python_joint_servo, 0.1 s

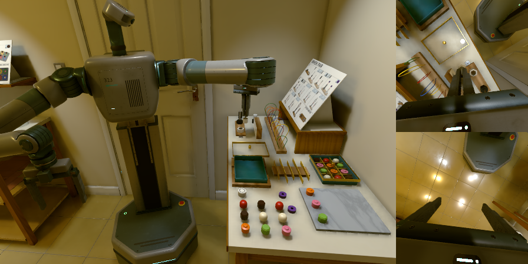R joints 62 50 -68 128 -105 100 -106, 465 -237 78, 0 0 -100, 0 100 0, 128. L joints 97 36 90 135 -91 -84 -33, 74 603 158, 1 0 -100, -67 -74 -1, 7. Torso joints 723. Base. Camera 1152 160 635, -88 14 -45, 18 98 -6
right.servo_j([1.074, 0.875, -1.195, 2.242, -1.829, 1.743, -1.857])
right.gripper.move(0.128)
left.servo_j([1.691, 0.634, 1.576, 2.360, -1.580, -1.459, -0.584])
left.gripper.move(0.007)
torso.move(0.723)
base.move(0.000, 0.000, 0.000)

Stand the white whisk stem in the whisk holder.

right.servo_j([1.074, 0.874, -1.196, 2.241, -1.829, 1.744, -1.857])
left.servo_j([1.689, 0.801, 1.596, 2.333, -1.551, -1.435, -0.782])
left.gripper.move(0.000)
